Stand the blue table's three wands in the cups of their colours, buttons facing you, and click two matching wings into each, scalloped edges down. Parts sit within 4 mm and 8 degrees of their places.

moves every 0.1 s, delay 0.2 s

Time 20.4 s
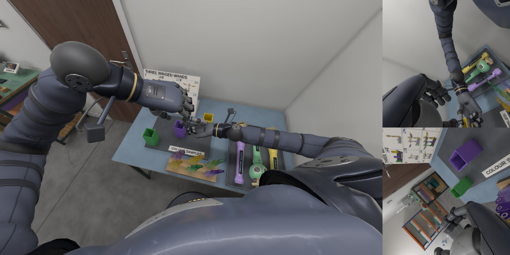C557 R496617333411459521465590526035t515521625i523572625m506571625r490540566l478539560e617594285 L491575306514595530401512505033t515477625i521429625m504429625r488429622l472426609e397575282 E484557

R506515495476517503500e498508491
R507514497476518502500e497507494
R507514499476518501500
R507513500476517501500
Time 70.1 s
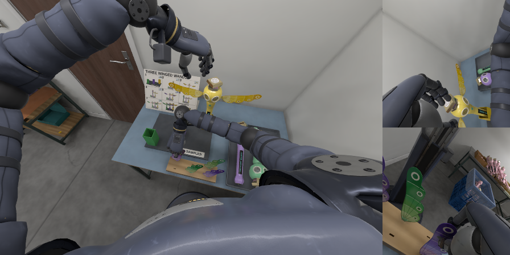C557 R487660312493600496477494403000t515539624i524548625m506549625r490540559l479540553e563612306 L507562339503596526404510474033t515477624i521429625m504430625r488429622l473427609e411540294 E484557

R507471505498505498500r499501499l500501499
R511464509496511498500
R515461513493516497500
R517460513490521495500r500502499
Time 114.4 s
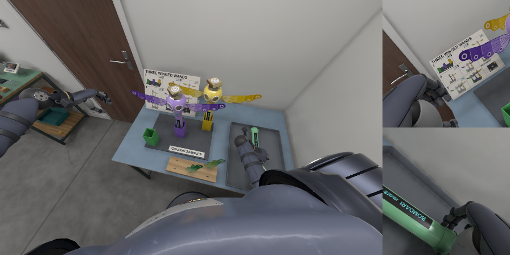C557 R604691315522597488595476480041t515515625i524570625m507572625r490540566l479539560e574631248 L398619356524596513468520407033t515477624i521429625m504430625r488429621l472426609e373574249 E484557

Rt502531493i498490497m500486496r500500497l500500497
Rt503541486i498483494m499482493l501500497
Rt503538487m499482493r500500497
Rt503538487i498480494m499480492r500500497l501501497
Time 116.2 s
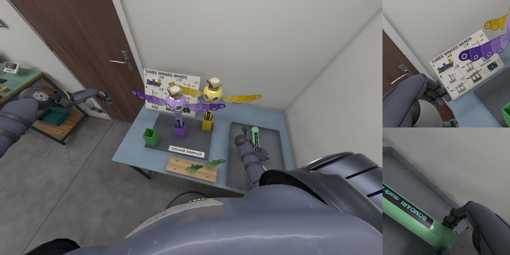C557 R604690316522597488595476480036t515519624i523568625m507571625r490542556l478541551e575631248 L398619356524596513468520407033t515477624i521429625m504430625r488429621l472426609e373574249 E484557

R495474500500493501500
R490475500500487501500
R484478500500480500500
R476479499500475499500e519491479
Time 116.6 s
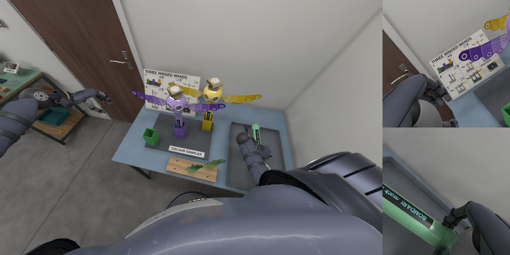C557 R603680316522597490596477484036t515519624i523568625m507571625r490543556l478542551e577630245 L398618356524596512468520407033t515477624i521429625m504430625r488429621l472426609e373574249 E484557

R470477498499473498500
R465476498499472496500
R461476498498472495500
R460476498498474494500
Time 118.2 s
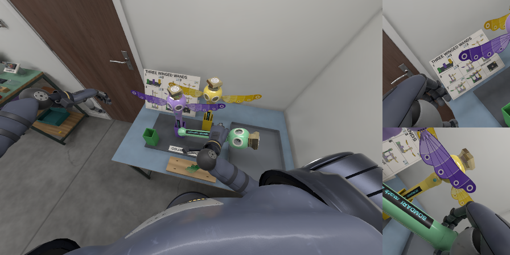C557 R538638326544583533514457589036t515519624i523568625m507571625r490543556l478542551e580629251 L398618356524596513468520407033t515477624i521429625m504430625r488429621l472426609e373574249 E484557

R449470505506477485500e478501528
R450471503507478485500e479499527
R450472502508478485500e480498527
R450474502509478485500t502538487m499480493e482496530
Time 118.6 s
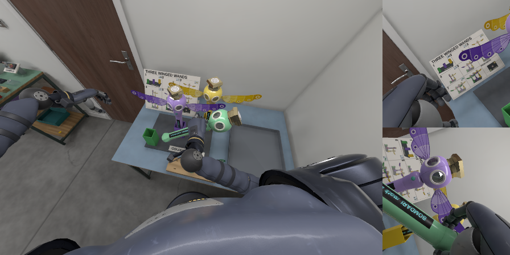C557 R512622331546568557467454582036t515519624i523568625m507571625r490543556l478542551e570631264 L398618356524596513468520407033t515477624i521429625m504430625r488429621l472426609e373574249 E484557

R451478503510478485500e486492536
R451481506511478484500e487489536
R451484508511479484500e487488533
R451489511511480484500
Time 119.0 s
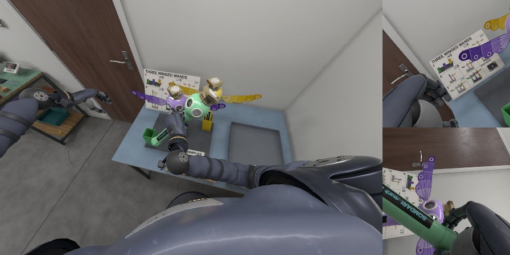C557 R490610332537549579432456559036t515518624i523568625m507571625r490543556l478542551e562629277 L398618356524596513468520407033t515477624i521429625m504430625r488429621l472426609e373574250 E484557

R450493516511480483500
R448497519511481482500
R446501522511483482500
R448504521511485483500e476479529
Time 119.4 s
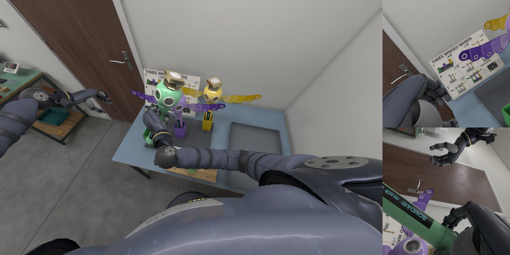C557 R468604338521526594409470528036t515518624i523568625m507571625r490543556l478542551e555623291 L398619356524596513468520407033t515477624i521429625m504430625r488429621l472426609e373574249 E484557

R452505517510488485500e475480524
R461505511508492488500e477484515
R474503506506495493500
R486502502503497496500
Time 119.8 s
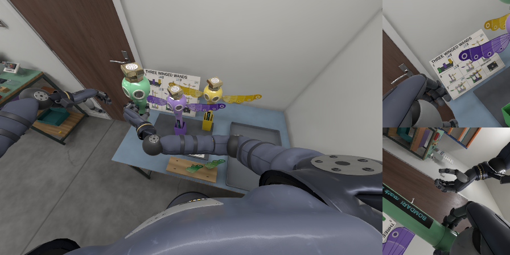C557 R445605346504506600400492505036t515518624i523568625m507571625r490543556l478542551e545615302 L398619356524596512468520407033t515477624i521429625m504430625r488429621l472426609e373574249 E484557

hold
R500499501
hold
hold
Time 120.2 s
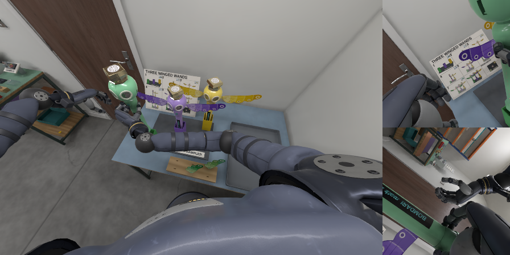C557 R437606348500500600400500500036t515518624i523568625m507571625r490543556l478542551e540612304 L398619356524596513468520407033t515477624i521429625m504430625r488429621l472426609e373574249 E484557

hold
R500500500
R500500500500502500500t501538487i499482494
R500501501499504500500
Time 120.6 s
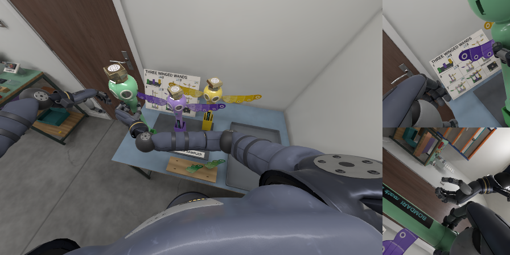C557 R437606348500500600400500500036t515518624i523568625m507571625r490543556l478542551e540612304 L398619356524596513468520407033t515477624i521429625m504430625r488429621l472426609e373574249 E484557

R499502501499505499500
R499502501499506499500
R499503501500506499500
R500507502500505499500
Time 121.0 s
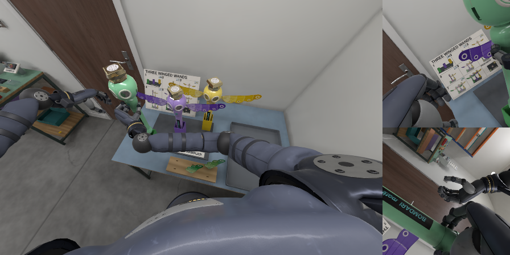C557 R437607349506501600400501506036t514518624i525568625m507571625r490543556l478542551e538613303 L398619356524596513468520407033t515477624i521429625m504430625r488429621l472426609e373574249 E484557

R500512501499503500500
R500519500
R500526500500501500500
R501533500
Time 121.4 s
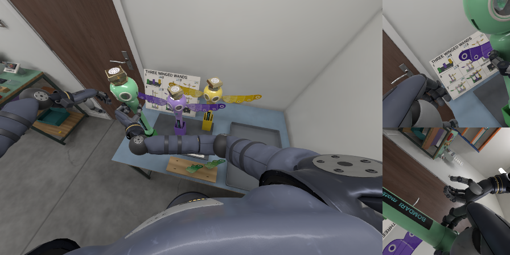C557 R437611349512502599401502512036t514518624i525568625m507571625r490543556l478542551e534613301 L398619356524596513468520407033t515477624i521429625m504430625r488429621l472426609e373574249 E484557

R500540499e500501499
R500544499e497493509
R501542501e494493507
R501535501e495499499
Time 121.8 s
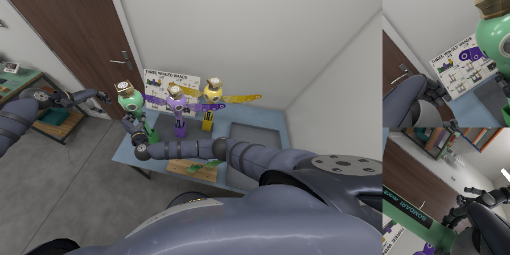C557 R437626349513501599401502513036t515518624i525568625m507571625r490543556l478542551e534615298 L398618356524596513468520407033t515477624i521429625m504430625r488429621l472426609e373574250 E484557

R501526500t503538487m498480492e496502495
R501516499
R500507499
R500502499
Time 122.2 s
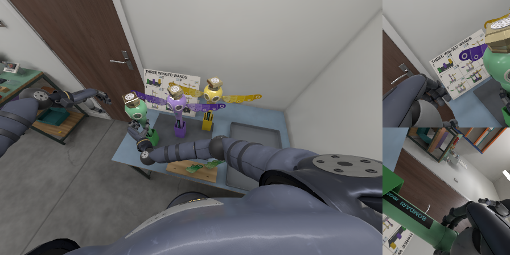C557 R437641350513501599401502513036t515518624i525568625m506571625r490543556l478542551e532614299 L398618356524596512468520407033t515477624i521429625m504430625r488429621l472426609e373574249 E484557

hold
hold
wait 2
R500499500t501520496i499491498m500490497
Rt499500500i500499500m500499500
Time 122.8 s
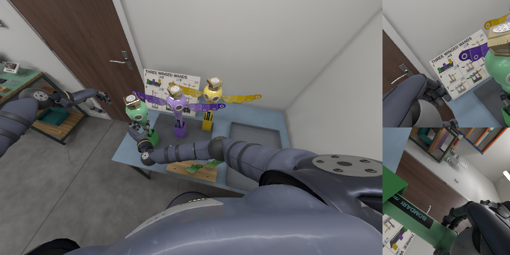C557 R437642349513501599401502513036t515518624i524568625m505571625r490543556l478542551e531614298 L398618356524596513468520407033t515477624i521429625m504430625r488429621l472426609e373574249 E484557

R500498500t500499500i500501500m500501500
Rt500498500i500503500m500503500
Rt500498500i500504500m500504500
Rt499495500i500509500m500508500r500499502l500499501
R501500496500498500500t500489499i500516500m500515500r501496503l501498505
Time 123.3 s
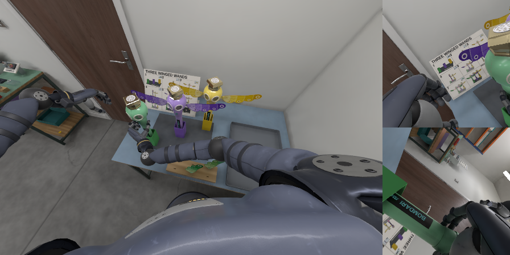C557 R437641349513502599401502513042t516515625i525570625m505573625r490543556l478542551e531614298 L398618356524596513468520407033t515477624i521429625m504430625r488429621l472426609e373574249 E484557

R502500491500496500500i499515500r500499505l500499504
R504500484500493500500t500494500m501508500r500499503l500499503
R506500478500490500500r500500506l501499504
R506500474500488500500l501499504
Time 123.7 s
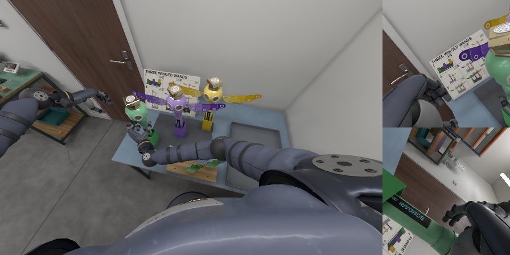C557 R437641347508502600400502508067t515505624i524587625m506588626r490541560l478540555e533615299 L398618356524596513468520407033t515477624i521429625m504430625r488429621l472426609e373574249 E484557

R506500475500488500500i500501500r500500504l501500503
R504500481500491500500r500500502
R502500488500495500500l500500501
R501500495500498500500
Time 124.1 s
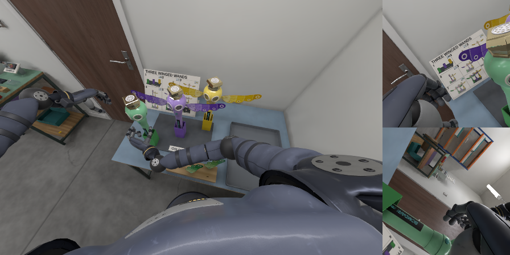C557 R439641336491502600400502491070t515504625i524589625m506589626r490540565l479539559e542616300 L398618356524596513468520407033t515477624i521429625m504430625r488429621l472426609e373574250 E484557

R500500498
hold
hold
R504500496499501498500t500503500i500496500m500496500 L504495498501502500500
R508501490497502494500t500511500i500488500m500488500e503500500 L507488495503506500500
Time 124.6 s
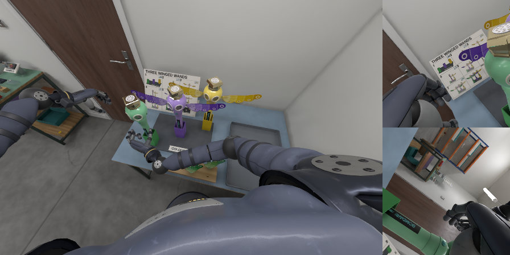C557 R439641334488502599401502488070t515504625i524589625m506589626r490540566l479539560e545616300 L398618356524596513468520407033t515477624i521429625m504430625r488429621l472426609e373574249 E484557

R513501481494504489500t500511500i500488500m500488500e504502498 L512476491505512500500
R518501474491506485500t500510500i500488500m500488500e504504495 L519466486506517501500
R522501469487506481500t500509500i500495500m500494500 L526460481507521502500
R524501469484505478500t500503500i500496500m500496500 L531458478508524503500
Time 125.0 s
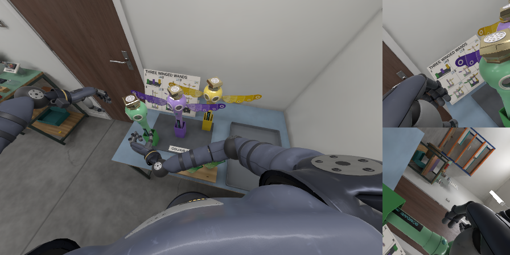C557 R442642329492508599401510491052t515512625i524579625m506579626r490540566l479539560e546617300 L401613354525596514460524412033t515477624i521429625m504430625r488429621l472426609e372573248 E484557

R524501472482503478500t500503500 L538461476507526504500
R523502476480500479500t500502499i500498499m500497499 L543467475505526505500
R523504479479497480500t501511498i499494499m500494498r500500498l500501498 L547474475504525506500
R525505482478495482500t500503499i500499500m500498499r499500500l501500500e505496507 L551478475504525507500
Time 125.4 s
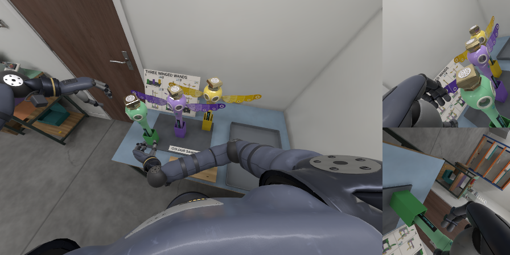C557 R453643317504530595408538492038t515519625i524572625m506572626r490540566l479539560e547619298 L414596345526595516431530434033t515477624i521429625m504430625r488429621l472426609e371570247 E484557

R528507484477494484500t500499501i500502501m500502501r500500501 L553481475505525507500e505493517
R530510485476492486500r500500501l500500501 L554483475505524507500e507493520
R532511486475490488500i500501500 L555484474506523507500e509496522
R534511488475489490500m500501500 L555486473508522506500e512496525
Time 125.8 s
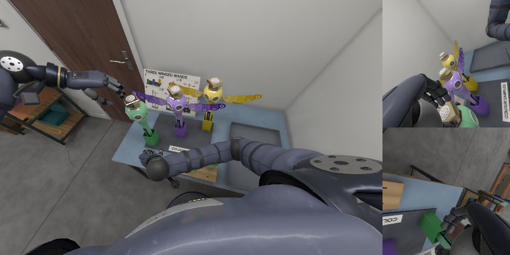C557 R464647307509557581423555469031t515524624i524570625m506570625r490540566l479539559e550617300 L435586334521597514409525467033t515477624i521429625m504430625r488429621l472426609e372567252 E484557

R536510490475488492500 L554488473509522505500e512496524
R538507491474488494500 L553490472510521504500
R538501493474487496500 L553493471513521503500
R538495496475486498500 L551494471515520501500
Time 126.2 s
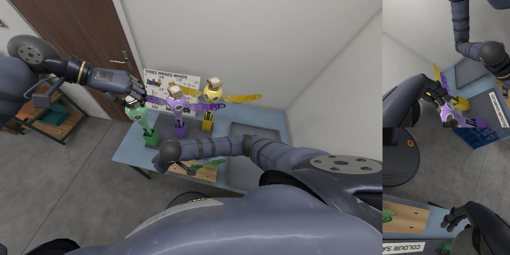C557 R478652300507582557439549437035t515522625i523571625m506572625r490540566l478539560e562615303 L458579322517597519402517502033t515477624i521429625m504430625r488429621l472426609e377564262 E484557

R538488498476485500500 L544495475515518499500
R538482499477484502500 L535496480514515498500
R536481500480486503500 L523497486510510497500
R532483500483488503500 L513498492506506498500
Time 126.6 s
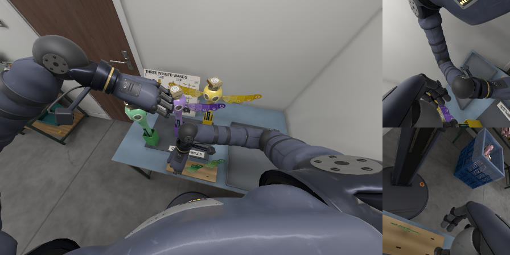C557 R492652296502596528455526415035t515522625i523571625m506572625r490540566l478539560e578609305 L478577312521592532405511530033t515477624i521429625m504430625r488429621l472426609e383565272 E484557

R523488499488491502500 L505499497503503499500
R514493499493495501500 L501499499
R506497500
R502500501
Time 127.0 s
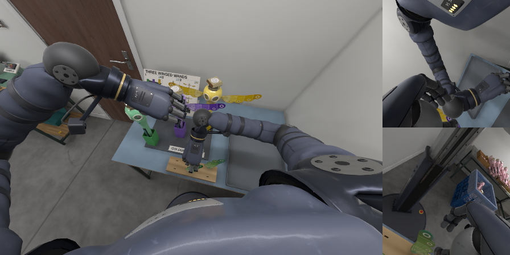C557 R508644294494600499475498403035t515522625i523571625m506572625r490540566l478539560e589604305 L487575307528587541411508545033t515477624i521429625m504430625r488429621l472426609e386566275 E484557

hold
hold
hold
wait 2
R500501499
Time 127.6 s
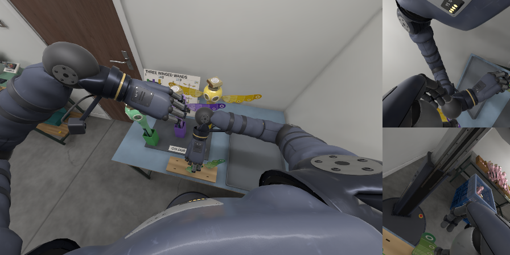C557 R509643294494600497477495403035t515522625i523571625m506572625r490540566l478539560e590603305 L487575307529587541411508545033t515477624i521429625m504430625r488429621l472426609e386566275 E484557

hold
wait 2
R500504500t500507500i500496500m500495500
R500510500
R500518500t500506500i500496500m500495500
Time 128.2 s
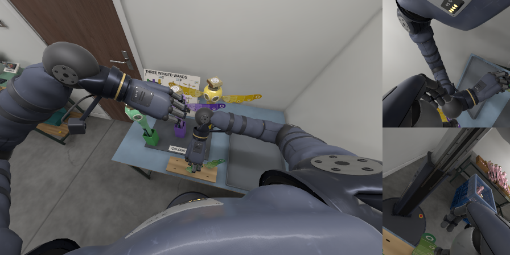C557 R509643294494600497477495403035t515522625i523571625m506572625r490540566l478539560e590603305 L487575307529587541411508545033t515477624i521429625m504430625r488429621l472426609e386566275 E484557

R499525500t500505500i500496500m500495500
R498528501t500505500i500496500m500495500
R499527500t500505500i500496500m500494500
R499520500t500505500i500495500m500494500
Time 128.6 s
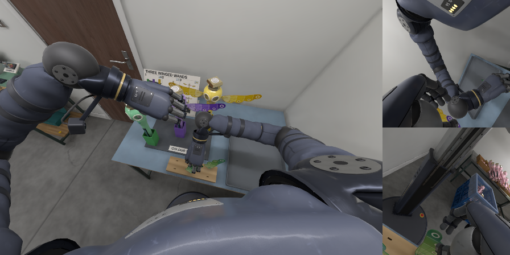C557 R509651294494600497477495403021t515530625i524566625m506566626r490540566l478539560e590605303 L487575307529587541411508545033t515477624i521429625m504430625r488429621l472426609e386566275 E484557

R499513500t500506500i500495500m500494500
Rt499506500i500495500m500494500
R500501500t499506500i500495500m500494500
R500500500500500500500t500505499i500495500m500494499
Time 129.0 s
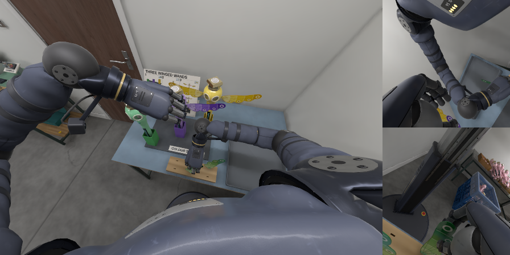C557 R509660294494600497477495403008t516536625i524560625m506558626r490540566l478539560e589608301 L487575307529587541411508545033t515477624i521429625m504430625r488429621l472426609e386566275 E484557

Rt500503499i500495500m500498499
Rt500501499i500495500
Rt501509497i499497499m499495498
Rt503523490i498492495m499488494r500500497l501500498
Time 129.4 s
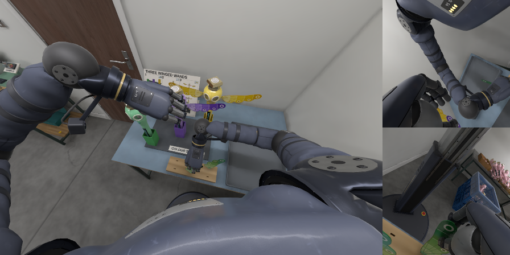C557 R509660294494600497477495403000t515540625i524555626m507553626r490540566l478539560e589608301 L487575307529587541411508545033t515477624i521429625m504430625r488429621l472426609e386566275 E484557

Rt505535481i496486492m498483490
Rt505537480i496484492m498482490r500500497l501500497
Rt505535480m497482489r500500497
Rt505534481i500483492r500500497l501500498
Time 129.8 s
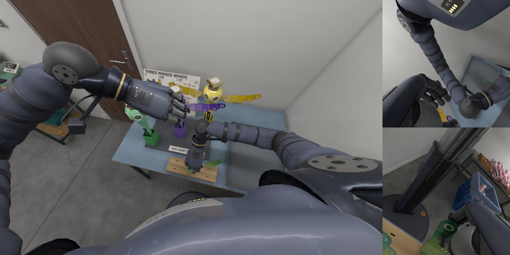C557 R509660294494600497477495403000t515542624i523553625m507552625r490540564l479539558e589608301 L487575307529587541411508545033t515477624i521429625m504430625r488429621l472426609e386566275 E484557

Rr500500497l500500498
Rr500500497l500500498
R500498501
R500495500r500501497l500501498
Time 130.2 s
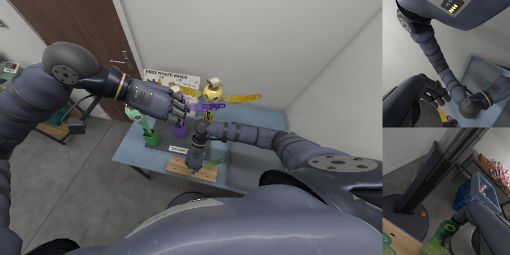C557 R509660294494600496477495403000t514543624i517553624m506552625r490540560l479539555e589608301 L487575307529587541411508545033t515477624i521429625m504430625r488429621l472426609e386566275 E484557

R501490500
R501484500
R501475502498503499500t505534481i502483492r500501499l500501499
R501469506495506498500
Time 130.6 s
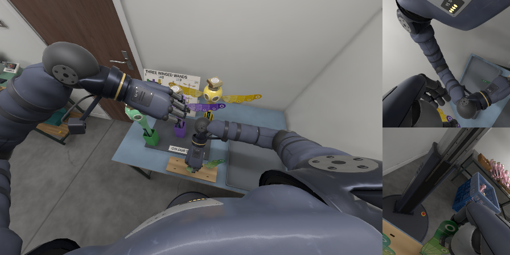C557 R509658294494600497477495403000t514543624i517553624m506552625r490541557l479540553e589607301 L487575307529587541411508545033t515477624i521429625m504430625r488429621l472426609e386566275 E484557

R500465512492510496500
R499462518488515493500t503535480i496487494r499501499l500501499
R498460522485519491500i495489495m498481489
R497459525484521490500
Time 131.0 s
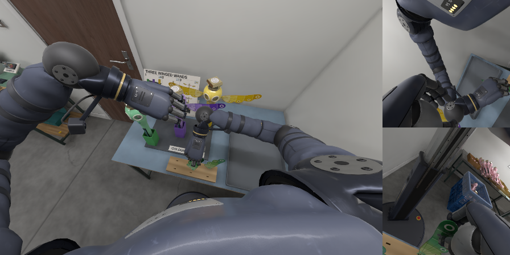C557 R509643298497599488465488407000t515542624i525552624m506552625r490542556l478541552e590604304 L487575307529587541411508545033t515477624i521429625m504430625r488429621l472426609e386566275 E484557

R497460526484521489500t503534481i497485493r500501500
R496461526484521489500
R495461526484522489500
R493461527484522488500
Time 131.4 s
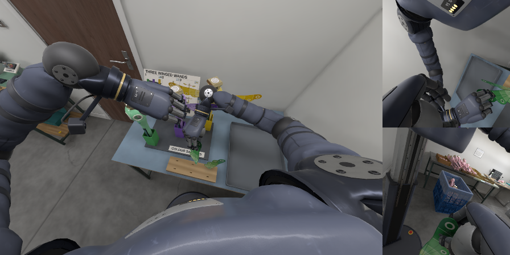C557 R508625308505593464436475427000t515543624i522554625m506552625r490543556l478542551e588599310 L487575307529587541411508545033t515477624i521429625m504430625r488429621l472426609e386566275 E484557

R492461527485522487500
R491461526485521487500
R490460526485521487500
R490460526486522487500 L501500500
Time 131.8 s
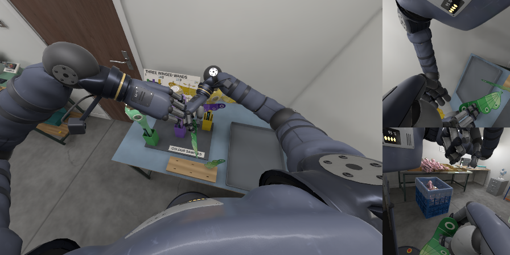C557 R505608319505581442412476459000t514543624i521554625m506552625r490543556l478542551e586593315 L487575307529587541411508545033t515477624i521429625m504430625r488429621l472426609e386566275 E484557

R490460527486522486500 L504499501500497499500
R490461527486521486500 L507497502499495499500
R490465525488519487500 L512499504498492498500e505494506
R492470521490516489500 L515503508498490498500
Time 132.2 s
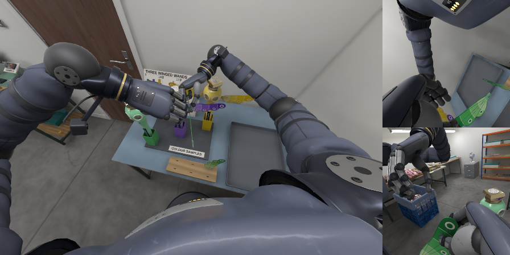C557 R501589330498566425401490494000t514543624i521554625m506552625r490543556l478542551e584586321 L488575307528586542410509542033t515477624i521429625m504430625r488429621l472426609e387566275 E484557

R494479514493512492500 L513509510498492499500
R496488508496507495500 L510513510499495499500
R498495504498503498500 L506513508499497499500
R499498501 L502510505
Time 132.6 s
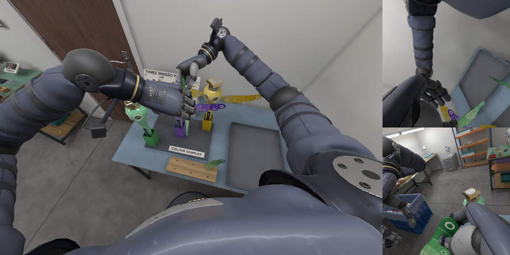C557 R497578338490556418401505516000t514543624i521554625m506552625r490543556l478542551e581578325 L494578311525587542406512531033t515477624i521429625m504430625r488429621l472426609e389565278 E484557

L501505502
Rt502533481i499484492m498481488
hold
Ri497486494
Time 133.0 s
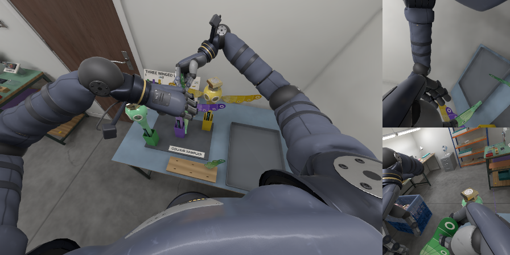C557 R497577338489555417402506517000t514543624i521554625m506552625r490543556l478542551e581577325 L495581313524588542405513529033t515477624i521429625m504430625r488429621l472426609e391568279 E484557

Rt502535481i495493497 L499500500t500495500i500503500m500504500r500504500l500505500
L498500501501501498500i500504500r500505500
Rt503534481i496489495 L498501502501502496500t500495500i500504500m500504500r500505500l500505500
Ri496487494 L498504504500502494500t500495500i500504500m500504500r500505500l500505500
